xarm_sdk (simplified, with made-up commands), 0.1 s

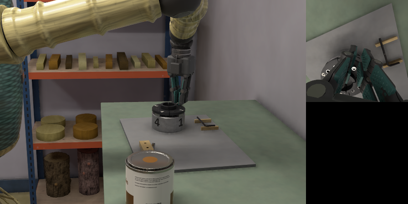R 702 117 96, 0 0 -100, 77 -64 0, 13. Base. Camera 300 -1291 517, 21 94 -29, 98 -21 2
arm.set_servo_cartesian([702.1, 116.9, 96.4, 179.8, 0.0, 50.0])
arm.set_gripper_position(98)
base.move(0.0, 0.0, 0.0)

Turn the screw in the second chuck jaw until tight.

arm.set_servo_cartesian([697.0, 119.9, 96.0, 179.8, 0.0, 66.1])
base.move(-0.1, 0.0, 0.0)
